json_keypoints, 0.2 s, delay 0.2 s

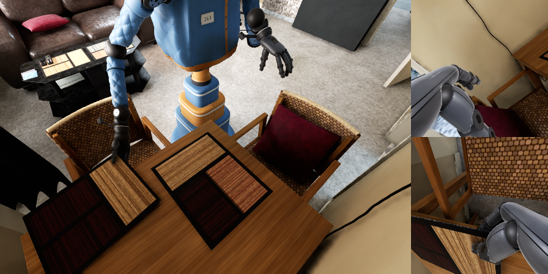R 236 -667 12, 78 -62 3, 2 -3 -100, 0, tips 16 38 123, 24 52 124, 6 52 123, -13 51 121. L 438 50 256, 26 0 -97, -97 0 -26, 96, tips 17 13 122, 29 -106 123, 6 -107 125, -18 -107 121. Camera 842 -641 757, -49 38 -79, 63 77 -1
{"right": {"points": [141.5, -592.6, 8.3, 235.4, -666.7, 21.7, 235.8, -667.2, 1.7], "thumb": [16.5, 38.2, 122.6], "index": [23.9, 51.6, 124.2], "middle": [5.6, 52.0, 123.0], "ring": [-12.9, 51.3, 120.9]}, "left": {"points": [406.9, 50.3, 371.8, 382.3, 50.4, 240.8, 494.3, 50.2, 271.1], "thumb": [16.9, 12.7, 121.9], "index": [29.1, -106.0, 123.5], "middle": [5.6, -107.0, 124.6], "ring": [-18.0, -107.0, 121.0]}}

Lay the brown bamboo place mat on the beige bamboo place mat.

{"right": {"points": [136.9, -603.3, 29.0, 234.6, -665.8, 61.2, 237.1, -668.8, 41.6], "thumb": [20.7, 66.8, 108.5], "index": [21.9, 32.5, 115.2], "middle": [5.6, 45.7, 119.9], "ring": [-13.1, 46.6, 118.6]}, "left": {"points": [406.8, 50.6, 371.9, 382.2, 50.6, 240.9, 494.2, 50.4, 271.2]}}
